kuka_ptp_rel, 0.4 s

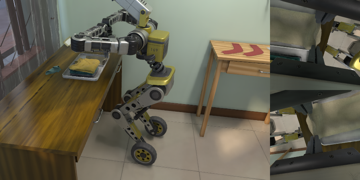R joints 96 25 -88 119 104 -84 -9, 302 -17 827, -13 13 -98, 97 22 -10, 2. L joints 96 37 -87 131 102 -83 16, 282 66 828, -8 -14 -99, -98 -20 10, 3. Torso joints 240. Base. Camera -402 1469 1484, 27 -82 -51, -94 -34 5

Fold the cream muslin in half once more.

R: PTP_REL {A1 0.74, A2 -2.09, A3 1.12, A4 -6.96, A5 4.10, A6 -3.12, A7 -4.56}
R: GRIP(1.8)
L: PTP_REL {A1 0.10, A2 0.97, A3 1.75, A4 -5.54, A5 4.85, A6 -2.51, A7 -6.30}
L: GRIP(1.8)
SET_torso({t1 1.2})
